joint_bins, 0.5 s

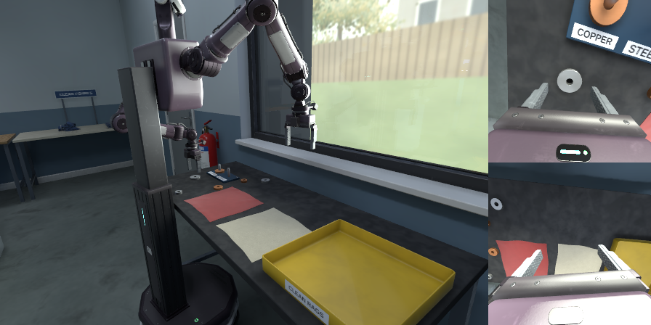R joints -8 121 -28 115 -44 14 115, 326 -480 277, 0 0 -100, 0 -100 0, 110. L joints -40 8 -7 117 -6 -76 17, 234 194 59, 0 0 -100, 0 -100 0, 84. Torso joints 911. Base. Camera -572 -1106 526, 65 70 -28, 72 -69 -5

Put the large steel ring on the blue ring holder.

128 128 128 128 128 128 128 255 141 134 121 96 126 149 138 107 128 128 128 128
